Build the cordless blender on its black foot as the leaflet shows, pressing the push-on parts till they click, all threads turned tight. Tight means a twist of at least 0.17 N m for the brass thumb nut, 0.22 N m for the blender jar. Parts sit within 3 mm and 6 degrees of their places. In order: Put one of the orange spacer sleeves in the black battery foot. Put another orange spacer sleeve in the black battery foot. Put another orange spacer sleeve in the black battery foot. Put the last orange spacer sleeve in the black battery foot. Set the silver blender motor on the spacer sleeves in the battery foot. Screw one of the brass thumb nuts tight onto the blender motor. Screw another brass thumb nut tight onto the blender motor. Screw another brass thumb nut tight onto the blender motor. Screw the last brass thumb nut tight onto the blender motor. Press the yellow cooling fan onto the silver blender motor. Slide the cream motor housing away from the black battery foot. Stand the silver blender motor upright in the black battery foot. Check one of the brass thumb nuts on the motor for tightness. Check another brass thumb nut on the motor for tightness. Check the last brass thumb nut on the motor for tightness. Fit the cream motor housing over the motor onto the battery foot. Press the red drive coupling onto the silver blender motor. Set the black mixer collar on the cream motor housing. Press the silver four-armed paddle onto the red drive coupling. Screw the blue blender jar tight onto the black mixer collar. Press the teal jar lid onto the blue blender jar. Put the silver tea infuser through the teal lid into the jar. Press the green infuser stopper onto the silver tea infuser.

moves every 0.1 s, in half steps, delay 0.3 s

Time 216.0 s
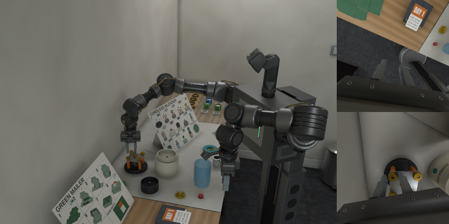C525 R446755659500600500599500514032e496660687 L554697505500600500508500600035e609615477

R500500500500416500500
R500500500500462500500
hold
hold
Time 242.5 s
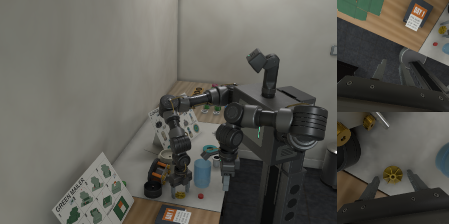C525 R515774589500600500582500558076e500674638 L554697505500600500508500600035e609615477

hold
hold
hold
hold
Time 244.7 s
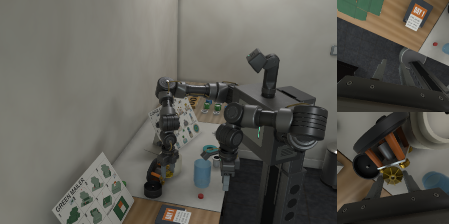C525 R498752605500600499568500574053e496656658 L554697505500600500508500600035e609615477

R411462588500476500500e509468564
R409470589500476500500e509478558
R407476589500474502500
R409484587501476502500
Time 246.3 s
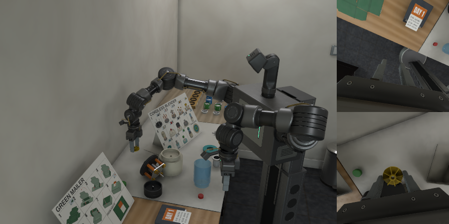C525 R452743650500600500532500595053e497652687 L554697505500600500508500600035e609615477

R500500500
R500486500
R500460500
R513432499
R533416500
R558412499
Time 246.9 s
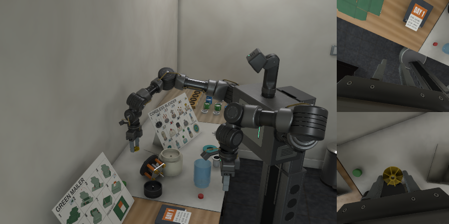C525 R452743650500600500532500595053e497652687 L554697505500600500508500600035e609615477

R580412501e534428547
R597416500e538428548
R605420500e544426548
R605424498e546432542
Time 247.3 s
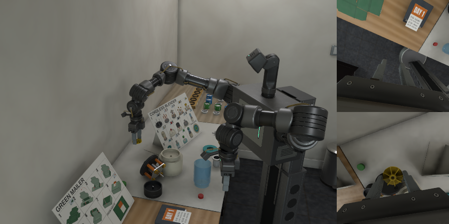C525 R458729649499600500532500595053e500643691 L554697505500600500508500600035e609615477

R603426500e545436535
R597428500e549434528
R588436500e546440523
R576448500
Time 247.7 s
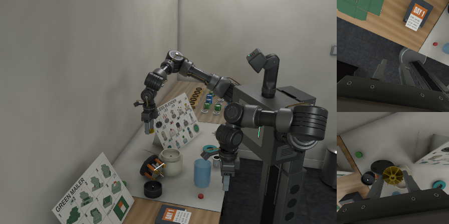C525 R476713649499600500532501595053e508629701 L554697505500600500508500600035e609615477

R560458498
R539474499
R518486500
hold
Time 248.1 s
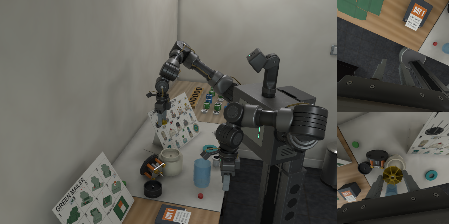C525 R493701650499600500532500595053e516618706 L554697505500600500508500600035e609615477

hold
hold
hold
B500500494
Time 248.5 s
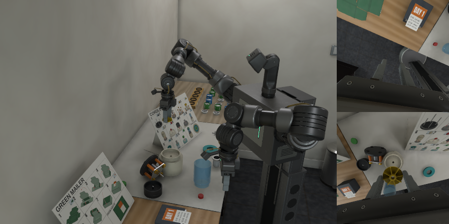C525 R498697650500600500532500595053e518616707 L554697505500600500508500600035e609615477

B500500483
B499500470
L497500503 B499500458
R501500506 B499500448
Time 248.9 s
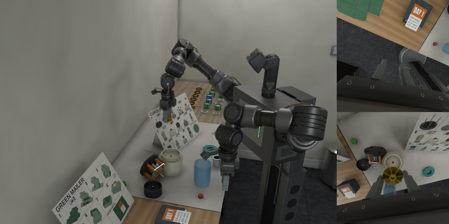C525 R498697651500600500533500594053e519616707 L553697505500600500509500600035e608615477

L499498504 B499500438
B498500430
R501500502 L500498502 B498500424
B498500419
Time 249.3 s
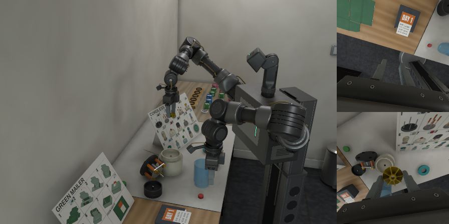C525 R504697667500600500545500589053e529616719 L540697516500600500521500598035e593615480

B498500418
B498500418
B498500419
B498500423
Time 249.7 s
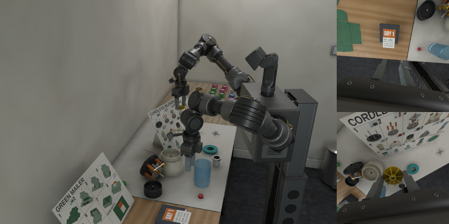C525 R519697694500600500563500578053e554616738 L521697538500600500542500591035e565615491

B498500429
B498500436
R500500498 B499500446
B499500456
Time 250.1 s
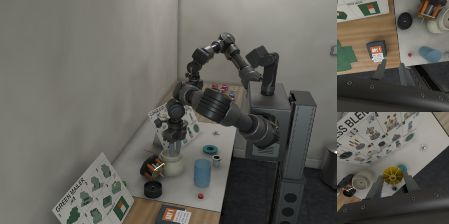C525 R540697717500600500579500561053e585616753 L506697565500600500562500579035e539615509

B499500468
R497498497 L499502496 B499500480
hold
R497498497 L501500494
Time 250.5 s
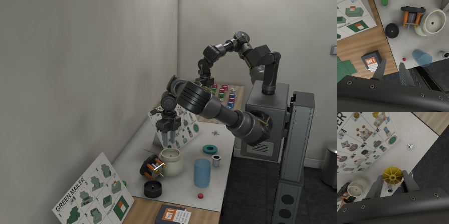C525 R556698729500600500587500549053e608616758 L500697584500600500573500569035e523615526

R499500498
hold
hold
hold
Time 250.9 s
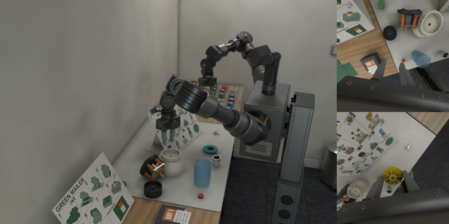C525 R558697731500600500588500547053e613616759 L500697586500600500574500567035e520615529

L502492519500498500527
L501492539
L503512566500496500500
L505540583500496500500
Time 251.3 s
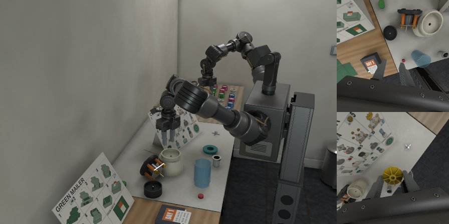C525 R558697730500600500588500547053e612616758 L500697586500600500574500567035e520615529

L505562598500494500500
L505572602500494500500
L504576604500494500500e462532608
L506578604502494500500e468538610
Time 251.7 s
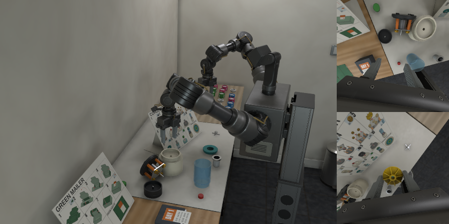C525 R558697730500600500588500547053e612616758 L501702602500600499572501569062e514616543

L506576604502492500500e472544610
L506576604502492500500e476552609
L505576602502494500500e483554607
L504578597502494500500
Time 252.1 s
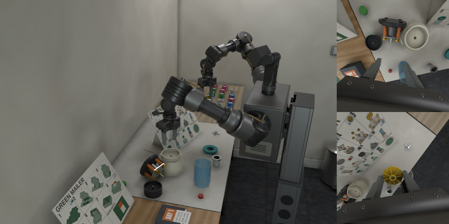C525 R558697730500600500588500547053e612616758 L501715619500600499569500572062e509621559

L502574585501494502500
L504570571
L501560546500498500500
L500548527500498500500
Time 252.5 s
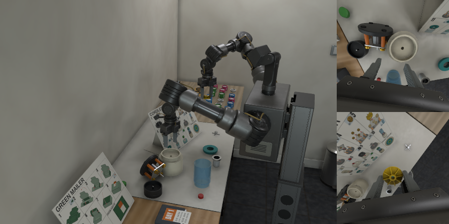C525 R558697730500600500588500547053e612616758 L502729638500600500566500575062e505631580

L498530510
L499514504
hold
hold
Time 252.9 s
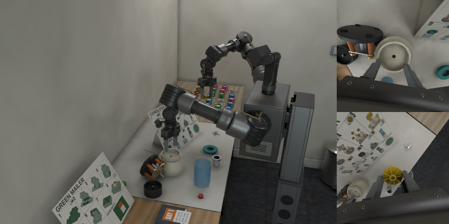C525 R558697731500600500588500547053e612616758 L503740647500600499565500576062e505641592

hold
L502516500
L502530500
L502542500
L500542500
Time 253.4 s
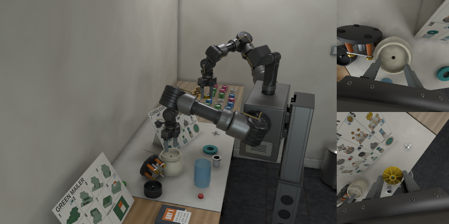C525 R558697730500600500588500547053e612616758 L503741647500600500565500576062e504642593

L500538500
L500528500502500500540
L500518500502500500540
L500510500500500500540
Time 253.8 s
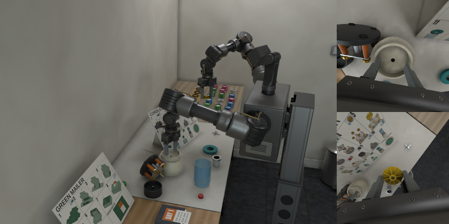C525 R558697730500600500588500547053e612616758 L503748647500600499565500576062e504647594

L500504500500500500538
hold
hold
L500504500
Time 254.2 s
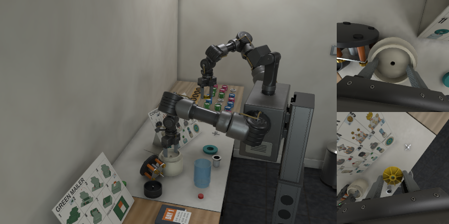C525 R558697730500600500588500547053e612616758 L503752647500600500565500576078e503650595

hold
hold
hold
hold
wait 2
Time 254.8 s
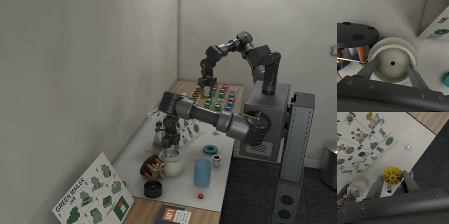C525 R558697730500600500588500547053e612616758 L503752647500600500565500576080e503651595

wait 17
L507492504
L518484510
L536478521
L551482527e515484530
L566488532e519488540
L570496535
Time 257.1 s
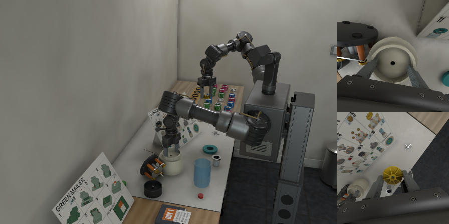C525 R558698730500600500588500547053e612616758 L504751648500600500565500576081e503650595

L564504532
L553508527
L535514517
L520516509
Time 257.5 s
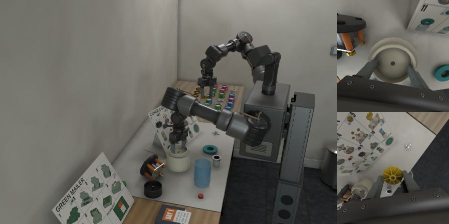C525 R558697730500600500588500547053e612616758 L515749654500600500565500576081e507648602

L508514502
hold
hold
L500500500500500500490
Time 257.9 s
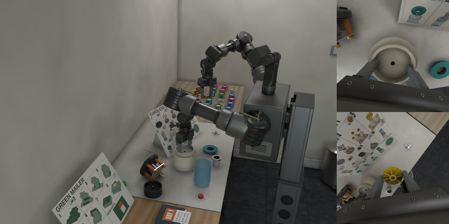C525 R558697731500600500588500547053e612616758 L523751658500600500565500576081e509650607

L500500500500500500490
L500500500500500500490
L500500500500500500490
L500500500500500500489
